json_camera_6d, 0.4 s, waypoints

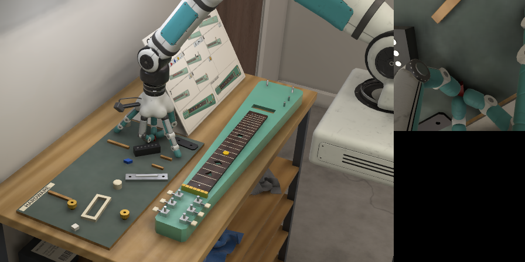R -119 20 1742, -4 84 54, 53 -44 72, 9, tips 0 -12 132, 103 -34 137, 8 10 133, -8 9 132, -102 -33 139. Base. Camera 976, 4 -84 -54
{"arm": {"position": [-0.119, 0.020, 1.742], "rotation": [-0.845, -0.318, 0.431, 0.534, -0.438, 0.723], "gripper": 0.009, "thumb": [0.000, -0.012, 0.132], "index": [0.103, -0.034, 0.137], "middle": [0.008, 0.010, 0.133], "ring": [-0.008, 0.009, 0.132], "little": [-0.102, -0.033, 0.139]}, "base": [0.000, 0.000, 0.000]}

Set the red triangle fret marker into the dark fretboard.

{"arm": {"position": [-0.119, 0.016, 1.741], "rotation": [-0.848, -0.316, 0.425, 0.528, -0.440, 0.727], "gripper": 0.000, "thumb": [0.000, -0.009, 0.129], "index": [0.094, -0.031, 0.143], "middle": [0.004, 0.006, 0.129], "ring": [-0.004, 0.007, 0.129], "little": [-0.101, -0.033, 0.139]}, "base": [0.000, 0.000, 0.000]}
